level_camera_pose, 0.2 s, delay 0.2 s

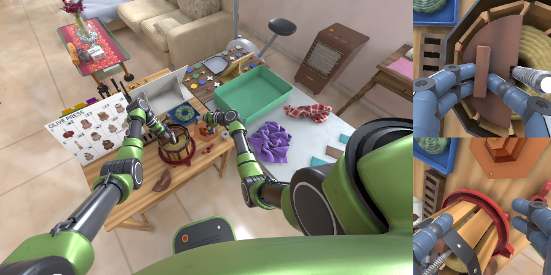R -22 814 554, -40 90 19, 81 45 -38, 67, tips 0 -43 145, 12 42 147, -12 42 147. L -220 810 515, 22 93 29, 59 11 -80, 8, tips 0 12 145, 12 -14 146, -12 -13 146. Base. Camera 1757, 0 86 51, 100 0 0
R494704388460590519581545462067t500500500i500500500m500500500 L445703379522593529559511420008t500500500i500500500m500500500 B500500500

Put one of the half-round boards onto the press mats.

L445703379522593529559511420011t500502500i500498500m500497500
